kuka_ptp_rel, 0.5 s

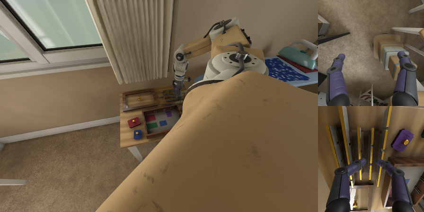R joints 85 83 -121 85 -56 5 -43, 226 -585 65, -5 5 -100, -71 70 7, 23, tips 0 -20 146, 0 19 147. L joints 125 45 -107 122 -84 24 -105, 330 290 320, 0 0 -100, 0 -100 0, 126, tips 0 75 146, 0 -74 147. Torso joints 555. Base. Head -58 54. Camera 56 -64 655, 31 -50 -81, -85 -53 0

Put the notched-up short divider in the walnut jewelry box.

R: PTP_REL {A1 -1.88, A2 -1.54, A3 -0.55, A4 -0.46, A5 2.43, A6 0.20, A7 1.92}
R: GRIP(9.3)
R: SET_thumb({thumb_x 0.0, thumb_y 7.5, thumb_z 0.1})
R: SET_index({index_x 0.0, index_y -8.9, index_z -0.1})
